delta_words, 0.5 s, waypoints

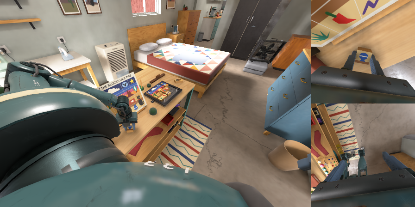R 375 253 33, 0 100 0, 77 0 -64, 110. L -157 551 356, 0 100 0, 99 0 10, 40. Base. Head 39 44. Camera 572, 0 69 72, 100 0 0

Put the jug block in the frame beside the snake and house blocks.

L up 12 close 11 B500500500
